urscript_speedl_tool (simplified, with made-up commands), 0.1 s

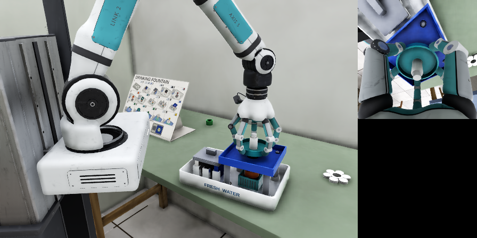R 213 359 745, 0 100 1, 84 0 -54, 89, tips 0 -53 146, 50 -16 146, 31 43 146, -31 43 146, -51 -16 146. Base. Camera 506, -1 34 94, 100 4 0

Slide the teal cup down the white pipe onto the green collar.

speedl(in_tool([0.000, 0.000, 0.000, 0.00, 0.00, 0.00]), a=5)
rq_move(79)
set_thumb([0.000, -0.210, -0.020])
set_index([0.180, -0.050, 0.000])
set_middle([0.120, 0.160, 0.000])
set_ring([-0.120, 0.160, 0.000])
set_little([-0.200, -0.050, 0.000])
set_base([0.000, 0.000, 0.00])
